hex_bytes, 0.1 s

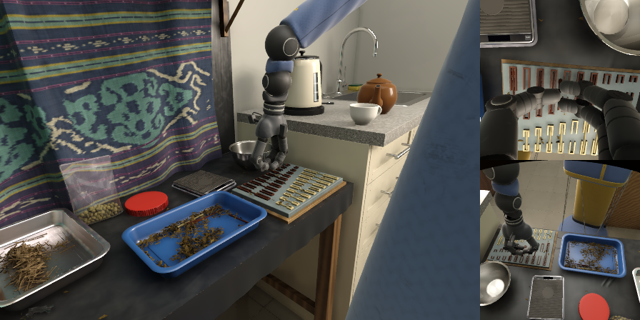R 72 318 802, -10 99 9, 70 0 71, 0, tips 0 -10 159, 15 8 161, -15 8 161. Base. Camera 385, -1 34 94, 100 4 0

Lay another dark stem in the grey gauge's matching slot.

8298FD8237FF82980AFFF800800800800800800800800800800800800
